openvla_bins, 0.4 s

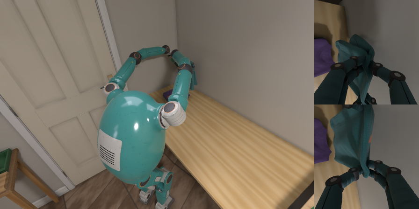R 296 -306 1412, 66 33 67, 57 -81 -17, 2, tips 0 -13 144, 12 6 146, -12 6 146. L 237 -368 1508, 71 39 58, 57 -80 -17, 0, tips 0 10 144, 12 -7 145, -12 -6 147. Base. Camera 1654, -12 -80 -59

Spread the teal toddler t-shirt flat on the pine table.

128 128 128 128 128 128 0 128 128 128 128 128 128 128 128 128 128 128 128 128 128 128 0 128 128 128 128 128 128 128 128 128 128 128 128
